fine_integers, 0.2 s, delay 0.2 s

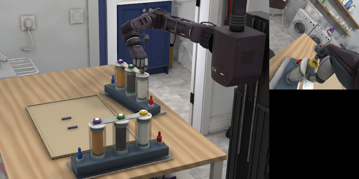R 404 -156 180, 0 14 -99, -1 99 14, 13, tips 14 21 91, 14 55 92, 5 38 52, -9 35 47, -18 35 43. Base. Camera 1101 1517 847, -34 -86 -38, -93 36 1
40405,-15613,18045,83,-31326,-2199,1280,1391,2104,9091,1439,5527,9186,537,3761,5244,-873,3521,4688,-1834,3508,4253,0,0,0

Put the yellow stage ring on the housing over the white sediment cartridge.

40442,-15708,17097,157,-31461,-57,0,1424,2642,8831,1557,4791,8903,536,3712,5311,-891,3539,4673,-1799,3510,4242,-2,8,0
